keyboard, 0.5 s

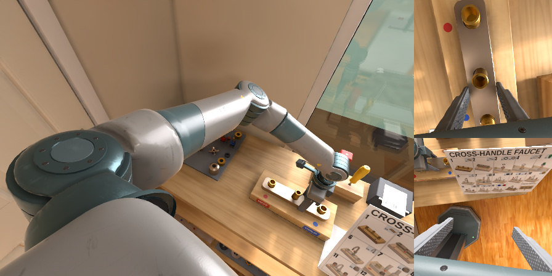R 447 400 -12, 0 100 0, 68 0 -73, 128. L 387 755 325, 0 100 0, 55 0 83, 56. Base. Head 47 48. Camera 820, 0 75 67, 100 0 0

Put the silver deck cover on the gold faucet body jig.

R> a1 L> a33 w18 q1 x11
